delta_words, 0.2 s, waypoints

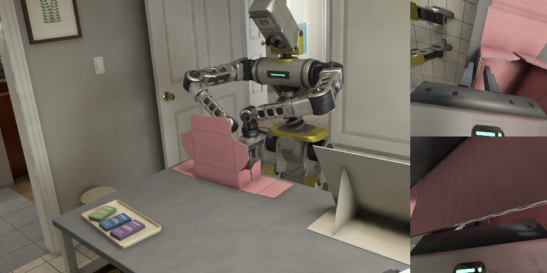R -44 678 1617, -50 82 -26, 49 2 -87, 3. L 137 650 1575, 0 100 0, -67 0 -74, 24. Base. Camera 1561, -3 31 95, 100 9 0

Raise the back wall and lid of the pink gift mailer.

R right 2 down 8 near 1 tipnear 1 close 3 L left 1 down 1 near 1 tipaway 0 open 1 B500500500
